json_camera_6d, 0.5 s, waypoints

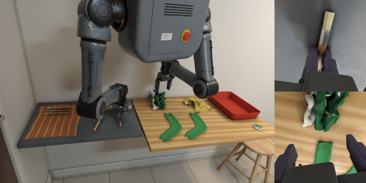R 177 -16 1247, -8 89 45, 84 -18 51, 94. L -111 177 1142, -8 89 45, 98 0 17, 13. Base. Camera 687, 8 -89 -45
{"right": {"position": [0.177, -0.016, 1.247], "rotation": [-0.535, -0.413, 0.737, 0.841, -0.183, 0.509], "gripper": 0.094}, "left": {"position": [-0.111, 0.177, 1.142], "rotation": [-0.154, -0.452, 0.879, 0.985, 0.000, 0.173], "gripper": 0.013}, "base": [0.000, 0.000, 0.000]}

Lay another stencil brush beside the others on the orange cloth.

{"right": {"position": [0.177, -0.016, 1.247], "rotation": [-0.535, -0.413, 0.737, 0.842, -0.183, 0.508], "gripper": 0.094}, "left": {"position": [-0.155, 0.131, 1.119], "rotation": [-0.397, -0.440, 0.806, 0.914, -0.116, 0.388], "gripper": 0.008}, "base": [0.000, 0.000, 0.000]}
